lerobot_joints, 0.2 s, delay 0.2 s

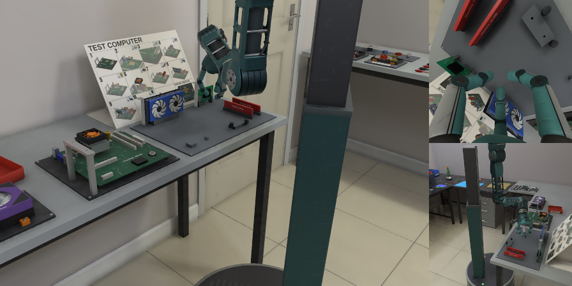R joints 53 -3 112 -32 -70 -127, 258 -335 103, 12 -20 -97, 22 96 -17, 29, tips 0 -23 152, 20 11 152, -20 11 152. Torso joints 777. Base. Camera -83 1042 579, 21 -88 -43, -97 -25 2
{"j1.pos": 53.3, "j2.pos": -3.1, "j3.pos": 112.3, "j4.pos": -32.1, "j5.pos": -69.6, "j6.pos": -127.2, "grip.pos": 20, "thumb_x.pos": 0.0, "thumb_y.pos": -22.9, "thumb_z.pos": 152.0, "index_x.pos": 19.6, "index_y.pos": 11.3, "index_z.pos": 152.2, "middle_x.pos": -19.7, "middle_y.pos": 11.4, "middle_z.pos": 152.3, "t1.pos": 776.7, "forward.pos": 0.0, "left.pos": 0.0, "turn_left.pos": 0.0}

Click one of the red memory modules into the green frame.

{"j1.pos": 65.7, "j2.pos": 9.4, "j3.pos": 98.0, "j4.pos": -30.2, "j5.pos": -78.1, "j6.pos": -131.3, "grip.pos": 20, "thumb_x.pos": 0.0, "thumb_y.pos": -23.1, "thumb_z.pos": 152.1, "index_x.pos": 19.8, "index_y.pos": 11.5, "index_z.pos": 152.3, "middle_x.pos": -19.9, "middle_y.pos": 11.6, "middle_z.pos": 152.4, "t1.pos": 776.7, "forward.pos": 0.0, "left.pos": 0.0, "turn_left.pos": 0.0}
